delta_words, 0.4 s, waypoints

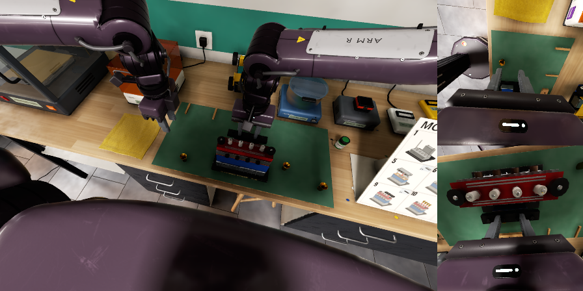R 96 469 326, 0 100 0, -97 0 25, 40. L -147 413 325, 0 100 0, 25 0 97, 35. Base. Camera 1359, 0 86 51, 100 0 0

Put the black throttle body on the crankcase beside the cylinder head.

R down 4 ccw 1 close 10 L right 0 tipaway 0 B500501500
